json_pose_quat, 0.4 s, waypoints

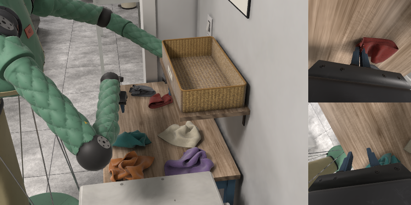R 481 10 901, 9 37 -93, 97 -25 -1, 43. L 781 250 827, -11 -3 -99, -95 -29 12, 5. Base. Camera 495 -1550 1871, 9 85 -52, 99 -12 -3
{"right": {"position": [0.481, 0.010, 0.901], "rotation": [0.120, -0.777, -0.599, -0.151], "gripper": 0.043}, "left": {"position": [0.781, 0.250, 0.827], "rotation": [0.047, 0.803, -0.593, -0.035], "gripper": 0.005}, "base": [0.000, 0.000, 0.000]}

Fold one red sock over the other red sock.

{"right": {"position": [0.481, 0.009, 0.901]}, "left": {"position": [0.761, 0.244, 0.849], "rotation": [0.013, 0.790, -0.613, -0.009], "gripper": 0.000}}
